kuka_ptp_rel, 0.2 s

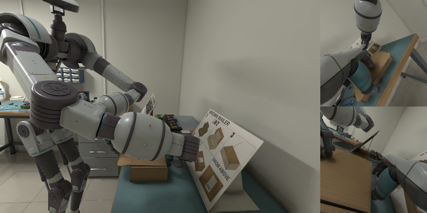R joints 73 31 -77 53 135 -77 -93, 721 -128 52, -22 36 -91, -11 91 39, 60, tips 21 18 153, 30 98 154, 6 98 154. L joints 71 13 -106 115 -7 -99 86, 504 -168 76, 43 12 -89, -88 29 -38, 69, tips 21 -14 153, 29 -102 155, 6 -104 155. Torso joints 541. Base. Camera 786 -828 468, -16 96 -23, 98 18 5

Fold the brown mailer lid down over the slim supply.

R: PTP_REL {A1 -0.07, A2 -0.12, A3 -0.01, A4 -0.22, A5 0.00, A6 -0.06, A7 -0.10}
L: PTP_REL {A1 1.15, A2 0.28, A3 -1.00, A4 -1.40, A5 -1.24, A6 0.89, A7 0.16}
L: GRIP(68.7)
